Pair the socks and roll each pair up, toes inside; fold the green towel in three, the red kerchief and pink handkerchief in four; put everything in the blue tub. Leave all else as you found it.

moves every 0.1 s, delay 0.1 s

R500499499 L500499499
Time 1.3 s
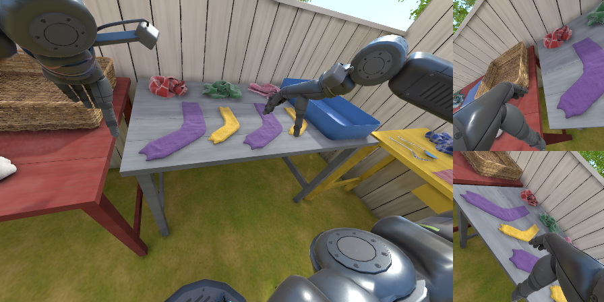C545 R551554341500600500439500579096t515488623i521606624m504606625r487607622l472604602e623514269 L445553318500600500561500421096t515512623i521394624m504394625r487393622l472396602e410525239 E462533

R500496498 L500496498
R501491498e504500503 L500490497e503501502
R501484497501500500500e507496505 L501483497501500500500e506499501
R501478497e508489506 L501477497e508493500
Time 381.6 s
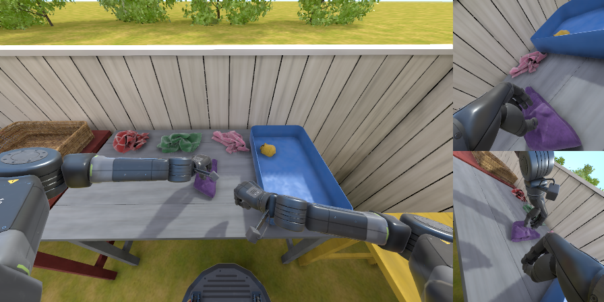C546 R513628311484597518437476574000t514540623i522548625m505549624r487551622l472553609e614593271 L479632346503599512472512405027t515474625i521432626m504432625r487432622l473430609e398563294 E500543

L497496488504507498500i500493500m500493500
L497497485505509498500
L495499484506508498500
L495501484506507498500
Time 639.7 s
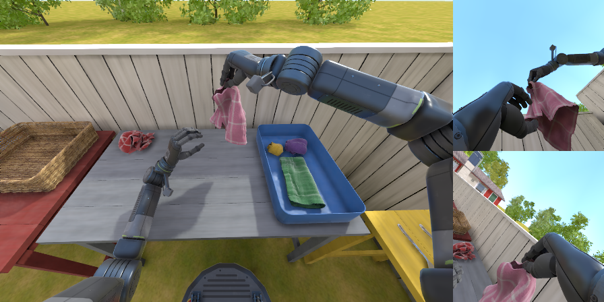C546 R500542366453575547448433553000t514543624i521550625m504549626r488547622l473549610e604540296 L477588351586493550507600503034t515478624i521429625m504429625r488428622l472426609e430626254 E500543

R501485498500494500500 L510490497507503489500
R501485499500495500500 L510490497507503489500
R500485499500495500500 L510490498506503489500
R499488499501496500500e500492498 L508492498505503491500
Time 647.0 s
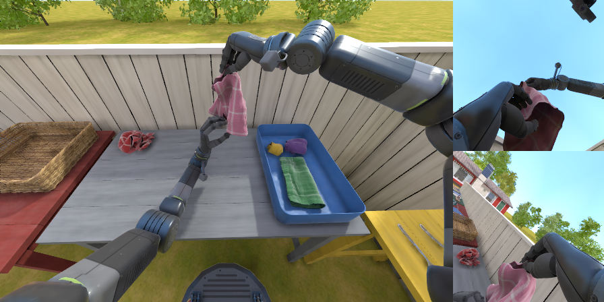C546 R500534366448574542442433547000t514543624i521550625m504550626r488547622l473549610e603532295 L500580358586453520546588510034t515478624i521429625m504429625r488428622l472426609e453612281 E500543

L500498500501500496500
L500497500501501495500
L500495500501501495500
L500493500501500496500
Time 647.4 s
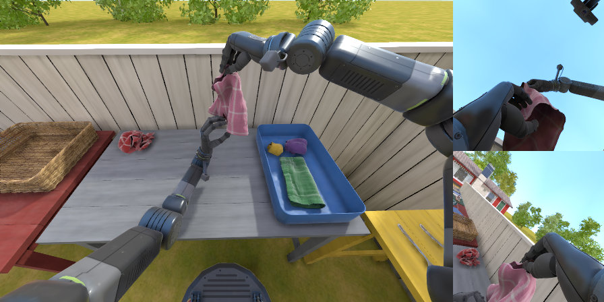C546 R500534366448574542442433547000t514543624i521550625m504550626r488547622l473549610e603532295 L500579358583448519551585511034t515478624i521429625m504429625r488428622l472426609e455611283 E500543

L500492499
L499491499501500498500
L499492499
L499494499
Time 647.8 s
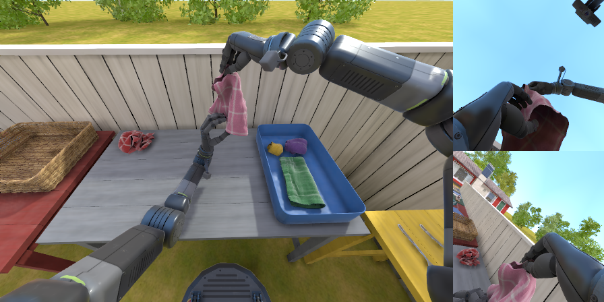C546 R500534366448574542442433547000t514543624i521550625m504550626r488547622l473549610e603532295 L500576358581445518554583512034t515478624i521429625m504429625r488428622l472426609e457610283 E500543

hold
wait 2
Lt500499500m500501500r500501500
Lt500495500i500505500m500505500r500505500l500505500
L500500499
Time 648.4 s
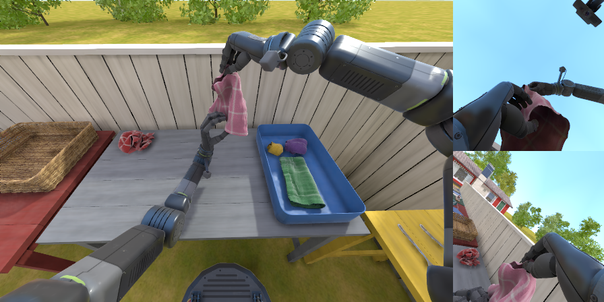C546 R500534366448574542442433547000t514543624i521550625m504550626r488547622l473549610e603532295 L500575358581445518554583512034t515477624i521429625m504429625r488429622l472426609e457610283 E500543

Lt500495500i500505500m500505500r500505500l500505500
L501500499t500495500i500505500m500505500r500505500l500505500
Li500505500m500505500r500505500l500505500
L501500499t500496500i500505500m500505500r500505500l500505500
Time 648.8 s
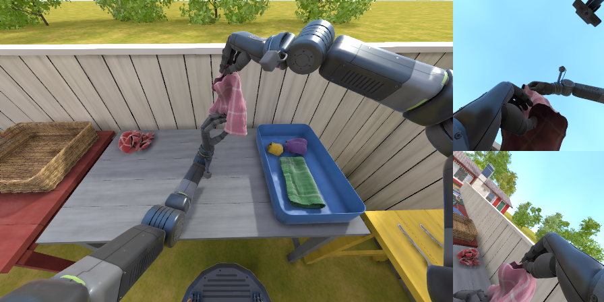C546 R500534366448574542442433547000t514543624i521550625m504550626r488547622l473549610e603532295 L501576358581445518554583512020t515471624i521436625m504436625r488435622l472433609e457609284 E500543

Lt500496500i500505500m500505500r500505500l500506500
L500500499t500495500i500505500m500505500r500505500l500506500
L500500499t500495500i500505500m500505500r500505500l500506500
L500500499t500495500i500506500m500506500r500505500l500506500
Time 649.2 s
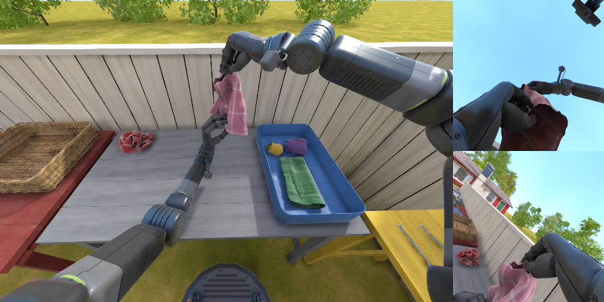C546 R500534366448574542442433547000t514543624i521550625m504550626r488547622l473549610e603532295 L501576359581445518554583512009t515466625i521442626m504442625r488442622l472440609e458609284 E500543

L500500499t500495500i500506500m500506500r500505500l500506500
L500500499t500495500i500506500m500506500r500505500l501506500
L500500499t500495500i500506499m500506500r500506500l501506500
L500499499t500494500i500506499m500506500r500506500
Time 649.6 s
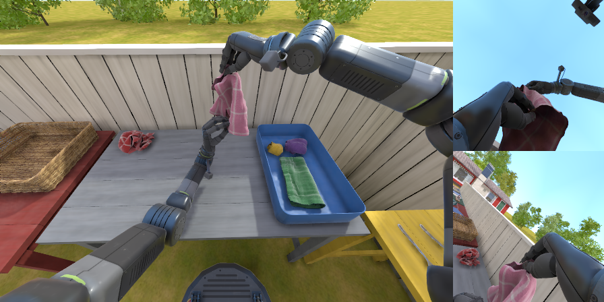C546 R500534366448574542442433547000t514543624i521550625m504550626r488547622l473549610e603532295 L502577359581445518554583512000t515461625i521447626m504449626r487448622l472448610e458609284 E500543

L500499499t500492499i500506498
Lt500494499i500504499m501502499
Lt501481493i499510496m501506497
L499499499t503469486i498517493m501509495
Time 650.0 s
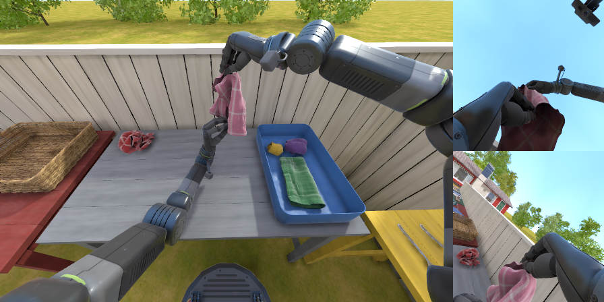C546 R500534366448574542442433547000t514543624i521550625m504550626r488547622l473549610e603532295 L502577359581445518554583512000t515462626i522449626m504451627r487453622l473451610e458608285 E500543

Lt505461479i497522490m501512493
hold
hold
hold
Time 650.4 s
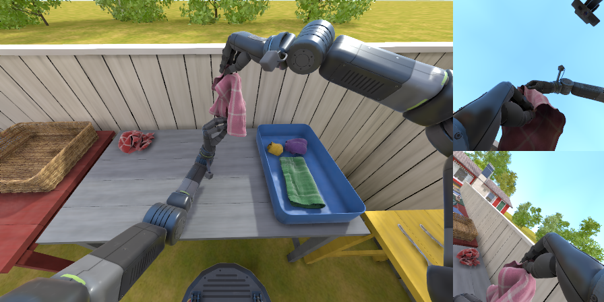C546 R500534366448574542442433547000t514543624i521550625m504550626r488547622l473549610e603532295 L502577359581445518554583512000t515459625i521451625m506451627r488453622l473451610e458608285 E500543

hold
hold
hold
hold
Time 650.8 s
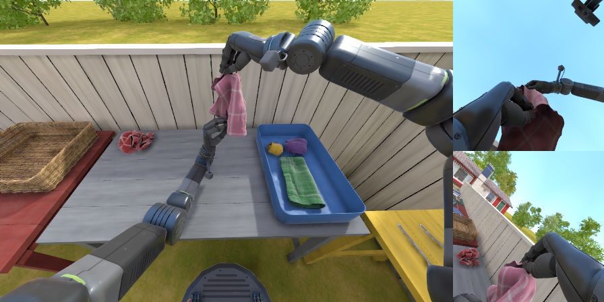C546 R500534366448574542442433547000t514543624i521550625m504550626r488547622l473549610e603532295 L502577359581445518554583512000t515459625i521451625m506451627r488453622l473451610e458608285 E500543

hold
hold
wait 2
Le505499500
Le510499499
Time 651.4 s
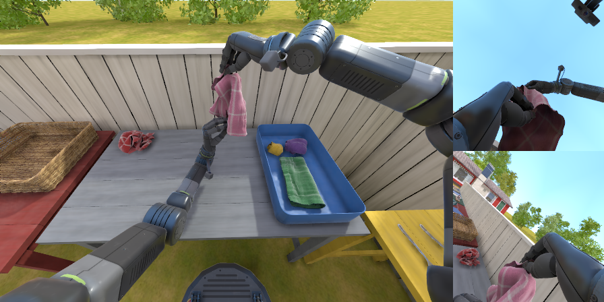C546 R500534366448574542442433547000t514543624i521550625m504550626r488547622l473549610e603532295 L502577359581445518554583512000t515459625i522451625m506451627r488453622l473451610e458608285 E500543

Le512499499
Le512498499
Le513497499
Le512496500
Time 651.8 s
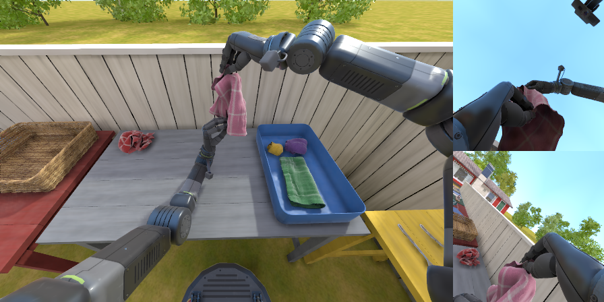C546 R500534366448574542442433547000t514543624i521550625m504550626r488547622l473549610e603532295 L502577359581445518554583512000t515459625i522451625m506451627r488453622l473451610e463608284 E500543

L498498499500499500500
L495497499499498502500e504505494
R500500499500501500500 L492496498498497506500
R500500499500502500500 L488495497496495509500
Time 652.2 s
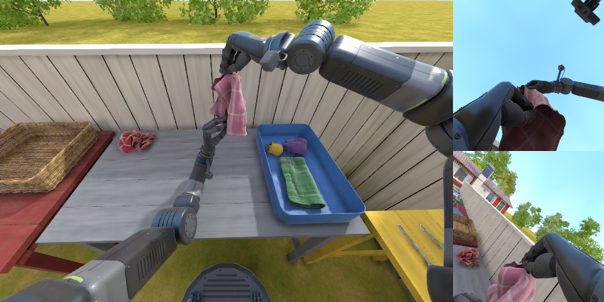C546 R500534366448574542442433547000t514543624i521550625m504550626r488547622l473549610e603532295 L502577359582446520553584513000t515459625i522451625m506451627r488453622l473451610e466608282 E500543

R501500498500503500500 L486494497496494510500
R501501498500503500500 L485493497496493511500
R502502499500503500500 L486493497495493511500
R502503500500503500500 L486493497495493511500
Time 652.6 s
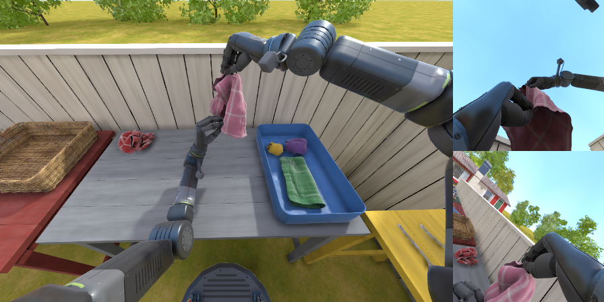C546 R501534366450574544444433549000t514543624i521550625m504550626r488547622l473549610e604532294 L497575359587459529539591511000t515457625i522450626m506451627r488453622l473451610e463615275 E500543

R501502499 L487493497495493511500
R501502499500502500500 L487492497496493511500
R501503499500503500500 L488493497496493511500
R501503499500503500500 L488492498496493511500
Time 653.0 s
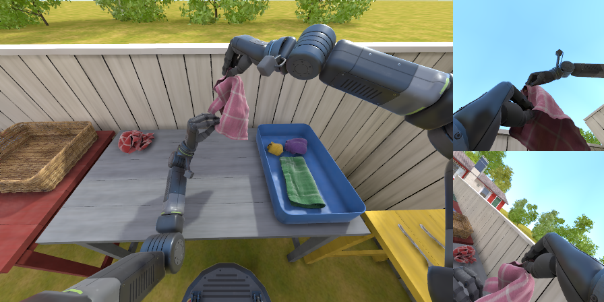C546 R502536366451574546446433551000t514543624i521550625m504550626r488547622l473549610e605533294 L492573358588477541522597507000t515457624i522450626m506451627r488453622l473451610e457621269 E500543

R501503499500503500500 L488492498495493511500
R502503499500503500500 L489492498495493511500
R502504499 L490492498495493511500
R502504499500502500500 L490492498494493510500e472502494
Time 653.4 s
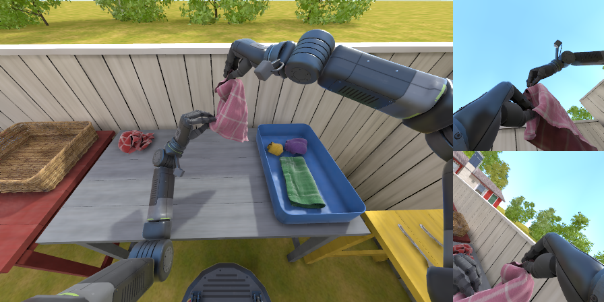C546 R503537366453574548448433554000t514543624i521550625m504550626r488547622l473549610e605535294 L487571358586494550506600502000t515457624i522450626m506451627r488453622l473451610e449623265 E500543

R501504498500502500500 L490493498493492509500
R501504498501502500500 L490493498493492508500
R502504499501502500500 L491492498492492508500
R503505499500502500500 L491491498491492508500
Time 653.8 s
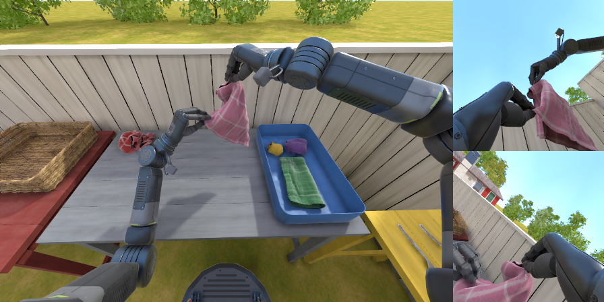C546 R504540366455574549450433555000t514543624i521550626m504550626r488547622l473549610e606537294 L483569358580511559492599492000t515457624i522450626m506451626r488453622l473451610e438624263 E500543

R502506499500502500500 L491491498491492507500
R502506499500502500500 L492491498492492507500
R502506499500502500500 L492491498492492507500
R502507498500502500500 L492490499492491508500
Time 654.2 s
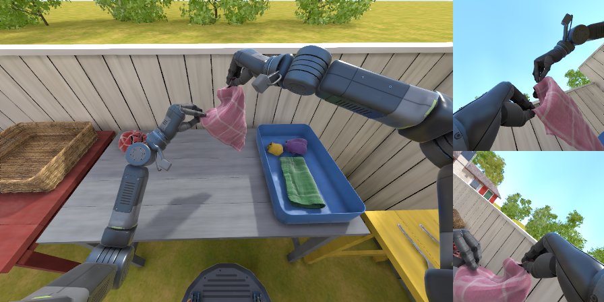C546 R505543367456574551452433556000t514543624i521550626m504550626r488547622l473549610e607539294 L479567358571528565483596477000t515456624i522449626m506451626r488453622l473451610e422621262 E500543

R502508498500502500500 L493490499492491508500
R503507499500502500500 L493490500491491507500
R503508499500502500500 L493491500491491507500
R503508499 L493491500491491508500
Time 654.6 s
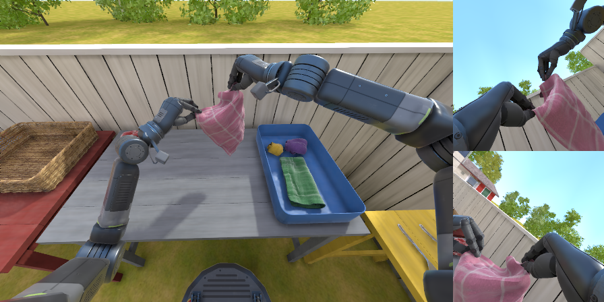C546 R506546367458574552453433558000t515543624i521550626m504549626r488547622l473549610e608542294 L476564358558543569477590464000t515456624i522449626m506451626r488453622l473451610e419618266 E500543

R502508498500502500500 L493490500492492508500
R502509498 L493490500492492507500
R502509499500502500500 L493491500491491507500
R503509499 L494490500491491508500
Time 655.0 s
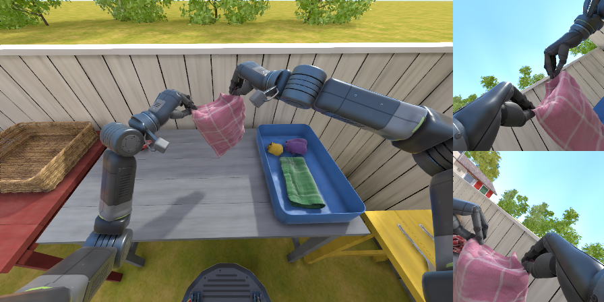C546 R507550366459574553455433559000t515543624i521550626m504549625r488547622l473549610e608546294 L472561359545557569473582450000t515456624i522449626m506452626r488453622l473451610e422615272 E500543

R502509499500502500500 L495490500492492508500
R502507499 L496492499494494506500
R501505498e501500499 L497495499496496504500
hold
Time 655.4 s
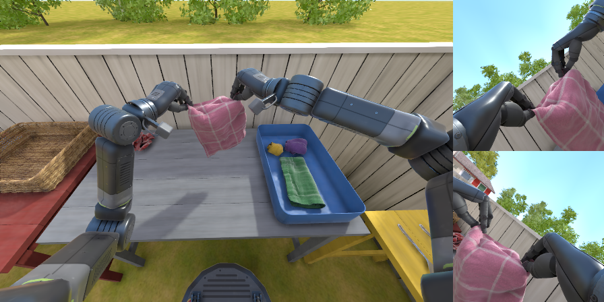C546 R508554367460574553456433560000t515543624i521550626m504549625r488547622l473549610e608549294 L469558359531569566471573438000t515456624i522449626m506452626r488453622l473451610e423609280 E500543

L499498499
hold
hold
L500499499
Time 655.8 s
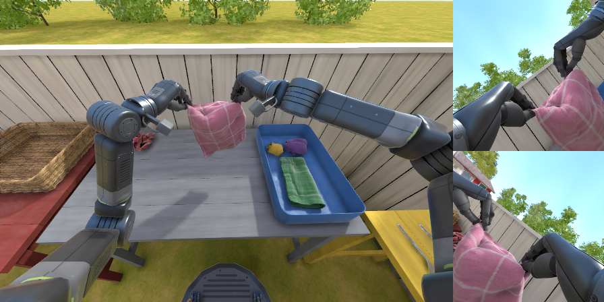C546 R508555366460574554456433560000t515543624i521550626m504549625r488547622l473549610e609548293 L469557359529570565471571436000t516456624i522449626m506452626r488453622l473451610e423608282 E500543

hold
R500498500
hold
hold
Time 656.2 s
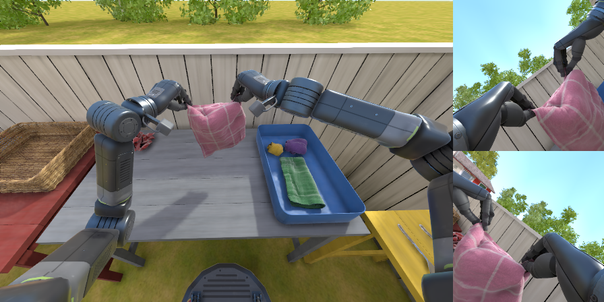C546 R508555367460574553456433560000t515543624i521550626m504549625r488547622l473549610e609548293 L469557359529570565471571436000t516456624i522449626m506452626r488453622l473451610e423608282 E500543

hold
hold
hold
hold
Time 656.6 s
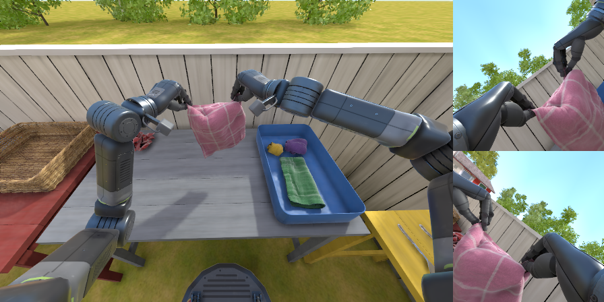C546 R508555367460574553456433560000t515543624i521550626m504549625r488547622l473549610e609548293 L469557359529570565471571436000t516456624i522449626m506452626r488453622l473451610e423608282 E500543

hold
hold
hold
hold
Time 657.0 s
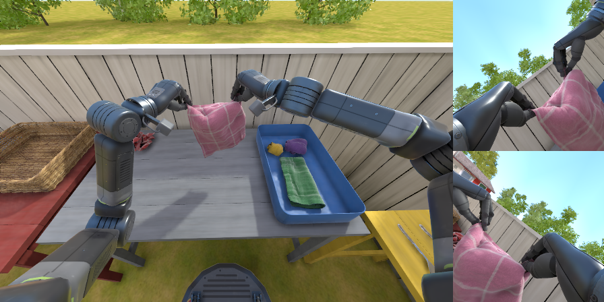C546 R508555367460574553456433560000t515543624i521550626m504549625r488547622l473549610e609548293 L469557359529570565471571436000t516456624i522449626m506452626r488453622l473451610e423608282 E500543

Rt504529485i498482492m501492496r500502500l499502500
Rt502510494i500499499m500504498r499511501l498510501
Rt501488500i501516501m500517500r499520501l498518501
Rt500480501i501516500m501521500r500522500l500521500
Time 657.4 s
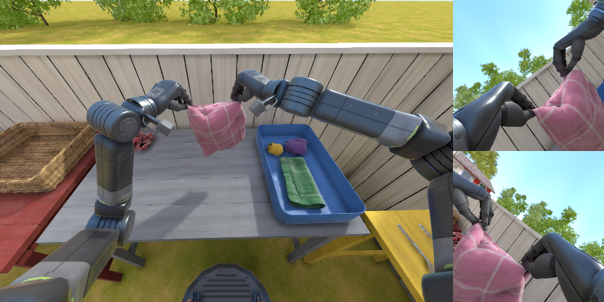C546 R508555367460574553456433560000t515543623i521552626m503552625r487553622l471555610e609548293 L469557359529570565471571436000t516456624i522449626m506452626r488453622l473451610e423608282 E500543

Rt501475501i499520498m501518500l501512499
Rt500485501i499511499m501509500l502506499
Rt500495500i499505500m500502500l501504499
Rt500501500
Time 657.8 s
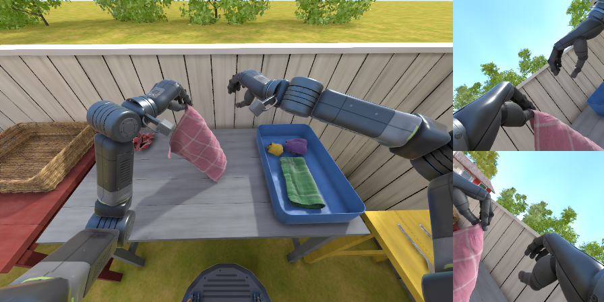C546 R508555367460574554456433560036t515521624i521572625m504572625r487572622l472571610e609548293 L469557359529570565471571436000t516456624i522449626m506452626r488453622l473451610e423608282 E500543

hold
R501499498
R501498499
R501497500
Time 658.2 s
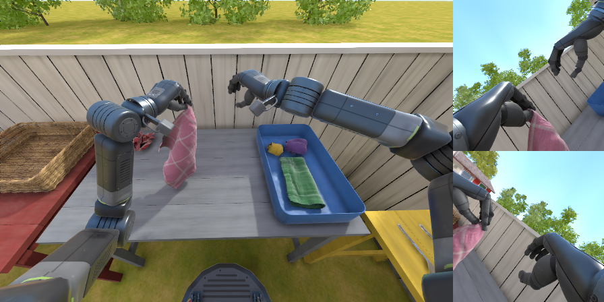C546 R509555367460574554456433560034t515522624i521571626m504571625r487572622l472574609e609548293 L469557359529570565471571436000t516456624i522449626m506452626r488453622l473451610e423608282 E500543

R501496500
R502496500
R503495500
R503495499
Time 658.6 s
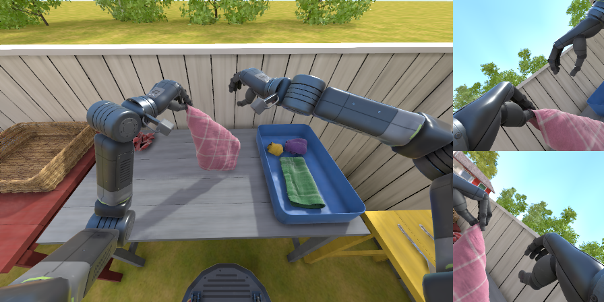C546 R509554367460574554456433560034t515522624i521571626m504571625r487572622l472574609e609547293 L469557359529570565471571436000t516456624i522449626m506452626r488453622l473451610e423608282 E500543

R503495498
hold
hold
hold
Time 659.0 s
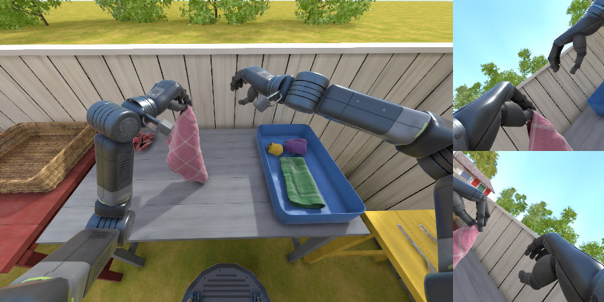C546 R510552367460574554456433560034t515522624i521571626m504571625r487572622l472574609e610547292 L469557359529570565471571436000t516456624i522449626m506452626r488453622l473451610e423608282 E500543

hold
R504500497
R509501495501499500500
R516503493501498500500
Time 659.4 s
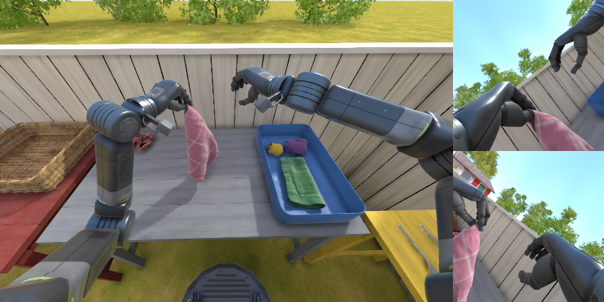C546 R511553366460574554456433560034t515522624i521571626m504571625r487572622l472574609e611547292 L469557359529570565471571436000t516456624i522449626m506452626r488453622l473451610e423608282 E500543

R519505491500497499500
R514510488501496500500
R506515486501495501500
R501520487501495501500
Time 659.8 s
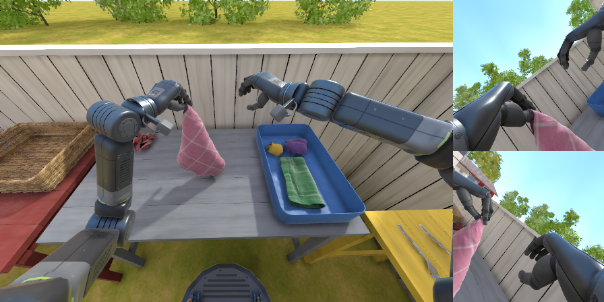C546 R517555364458574553454433558034t515522624i521571626m504571625r487572622l472574609e617548286 L469557359529570565471571436000t516456624i522449626m506452626r488453622l473451610e422608282 E500543

R499521489501496501500
R498522490501497501500
R498522491501497501500
R497522492501497501500
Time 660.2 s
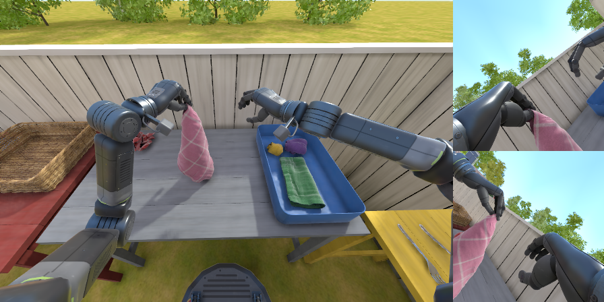C546 R517566358453572551451431553034t515522624i521571626m504571625r487572622l472574609e620555283 L469557359529570565471571436000t516456624i522449626m506452626r488453622l473451610e423608282 E500543

R497522493501497500500
R496522493501497500500
R496521494501498501500
R495518495501498501500
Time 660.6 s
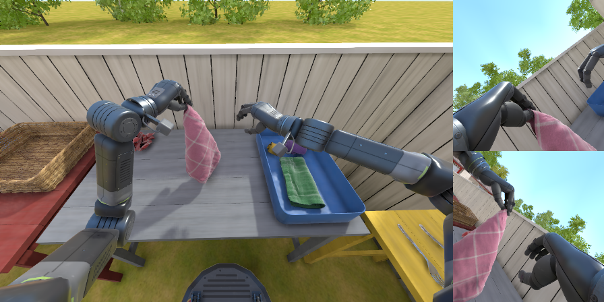C546 R516575356451571550450430550034t515522624i521571626m504571625r487572622l472574609e620562281 L469557359529570565471571436000t516456624i522449626m506452626r488453622l473451610e422608282 E500543

R496513496
R498506498500499500500
hold
hold
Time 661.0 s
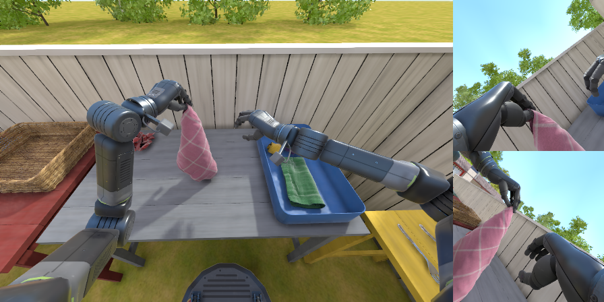C546 R515580355449570550449429549034t515522624i521571626m504571625r487572622l472574609e619568280 L469557359529570565471571436000t516456624i522449626m506452626r488453622l473451610e422608282 E500543

hold
hold
hold
hold
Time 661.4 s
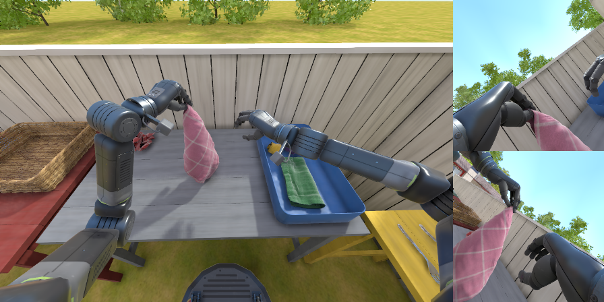C546 R515580355449571550449429549034t515522624i521571626m504571625r487572622l472574609e620567281 L469557359529570565471571436000t516456624i522449626m506452626r488453622l473451610e423608282 E500543

hold
hold
hold
hold
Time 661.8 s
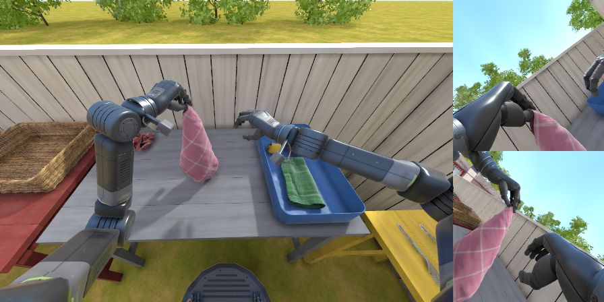C546 R515580355449571549449429549034t515522624i521571626m504571625r487572622l472574609e620567281 L469557359529570565471571436000t516456624i522449626m506452626r488453622l473451610e423608282 E500543

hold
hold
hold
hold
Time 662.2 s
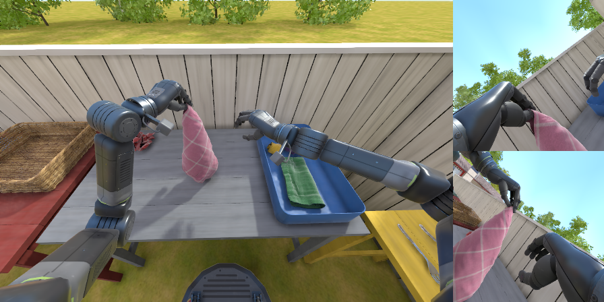C546 R515580355449571550449429549034t515522624i521571626m504571625r487572622l472574609e620567281 L469557359529570565471571436000t516456624i522449626m506452626r488453622l473451610e423608282 E500543

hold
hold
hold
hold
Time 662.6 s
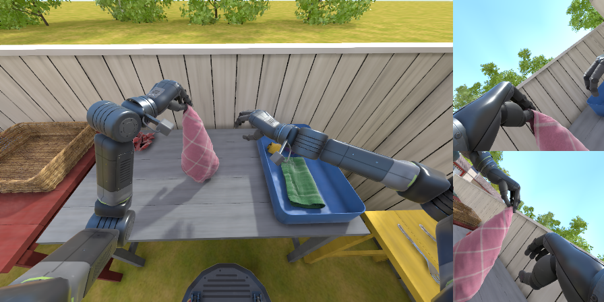C546 R515580355449571550449429549034t515522624i521571626m504571625r487572622l472574609e620567281 L469557359529570565471571436000t516456624i522449626m506452626r488453622l473451610e423608282 E500543

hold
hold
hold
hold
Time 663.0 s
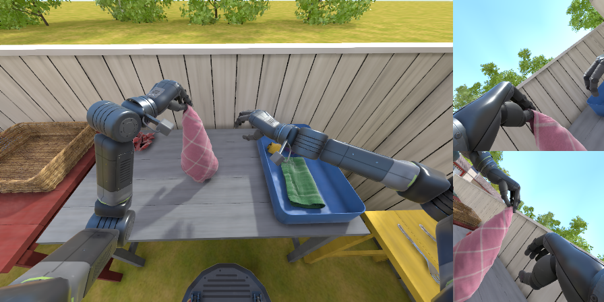C546 R515580355449571550449429549034t515522624i521571626m504571625r487572622l472574609e620567281 L469557359529570565471571436000t516456624i522449626m506452626r488453622l473451610e423608282 E500543

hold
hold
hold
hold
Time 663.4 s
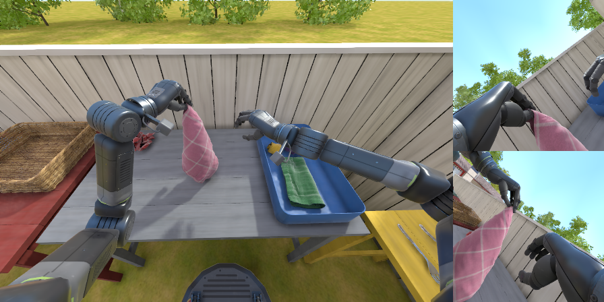C546 R515580355449571549449429549034t515522624i521571626m504571625r487572622l472574609e620567281 L469557359529570565471571436000t516456624i522449626m506452626r488453622l473451610e423608282 E500543

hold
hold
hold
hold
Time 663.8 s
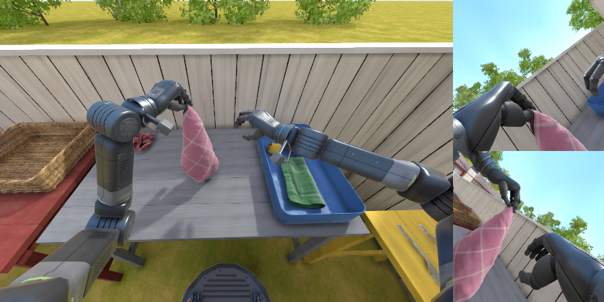C546 R515580355449571549449429549034t515522624i521571626m504571625r487572622l472574609e620567281 L469557359529570565471571436000t516456624i522449626m506452626r488453622l473451610e423608282 E500543

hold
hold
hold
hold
